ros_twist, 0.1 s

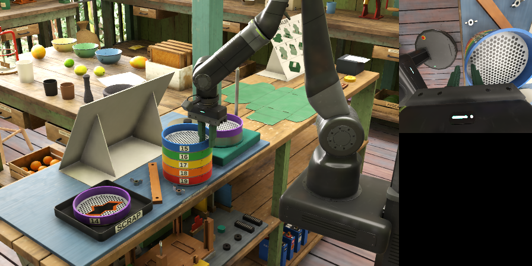R 425 94 152, 0 0 -100, 100 -7 0, 25. Camera -261 1218 796, 49 -77 -42, -84 -54 0

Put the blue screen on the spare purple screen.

twist: {linear: {x: -0.003, y: -0.002, z: 0.003}, angular: {x: 0.00, y: 0.00, z: 0.00}}
gripper: {position: 0.000}
